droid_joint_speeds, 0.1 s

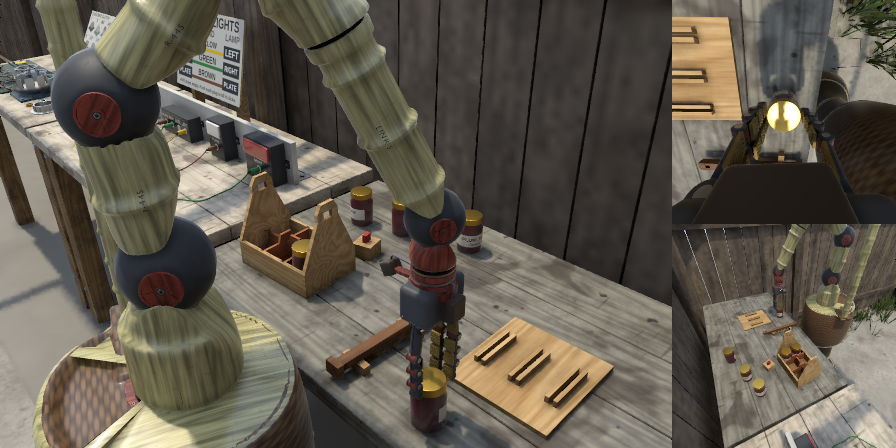R joints 14 -7 42 119 -1 26 54, 379 -87 100, 0 -1 -100, -91 -40 0, 54. Torso joints 269. Camera 14 -703 767, 30 82 -49, 93 -37 -5

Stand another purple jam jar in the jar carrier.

[0.00, 0.00, 0.00, 0.00, -0.01, 0.00, 0.01, 0.67, 0.000]
